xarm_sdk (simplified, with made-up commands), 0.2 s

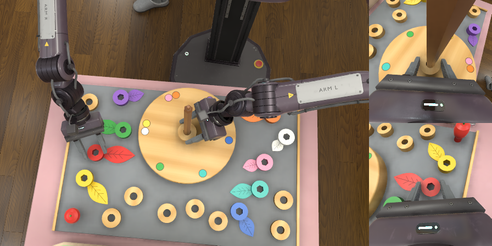R 563 -378 33, 61 30 -73, 44 -90 0, 49. L 465 -108 77, 28 -62 -74, -91 -41 0, 54. Base. Camera 676 -86 1044, -24 -3 -97, -15 99 0
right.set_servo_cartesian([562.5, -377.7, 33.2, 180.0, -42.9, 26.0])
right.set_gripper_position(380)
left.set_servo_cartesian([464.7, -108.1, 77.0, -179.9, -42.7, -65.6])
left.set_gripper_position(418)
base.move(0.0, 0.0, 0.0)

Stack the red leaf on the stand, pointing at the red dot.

right.set_servo_cartesian([562.7, -377.6, 32.8, 180.0, -43.0, 26.0])
right.set_gripper_position(305)
left.set_servo_cartesian([464.7, -108.4, 65.4, -179.9, -42.7, -65.6])
left.set_gripper_position(341)
base.move(-0.1, 0.0, 0.0)
